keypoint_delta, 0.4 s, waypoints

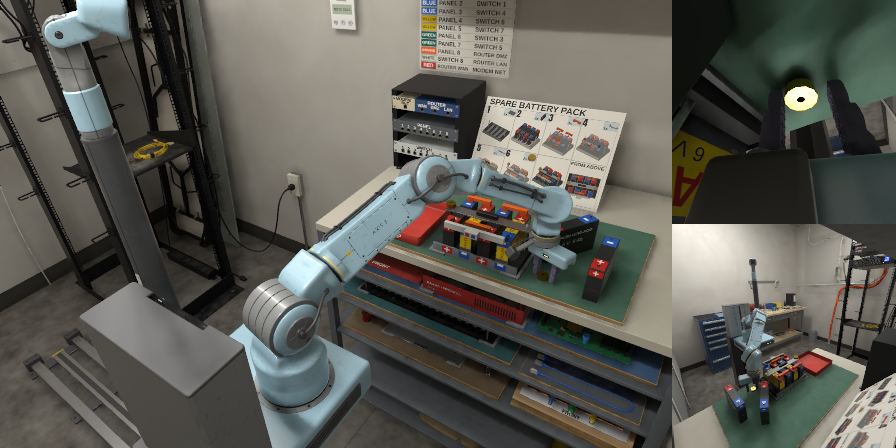R 442 804 960, 0 100 0, 54 0 -84, 36. Base. Camera 836, -5 54 84, 100 9 0

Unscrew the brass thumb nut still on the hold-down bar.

R491411509514500493486500509 B500500500
